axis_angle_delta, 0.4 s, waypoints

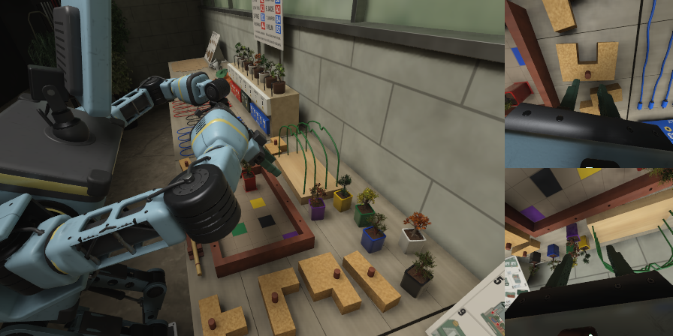R 605 -60 176, 64 -11 -76, 17 99 0, 64. L 529 275 111, 0 -1 -100, 36 93 -1, 34. Base. Camera 385 -657 601, 21 80 -56, 95 -30 -8

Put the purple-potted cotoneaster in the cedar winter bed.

right position: 7.0 -6.8 -9.6; rotation: -0.01 -0.04 -1.00 4.2
left position: 0.0 0.0 0.0
base: 0.0 0.0 0.0
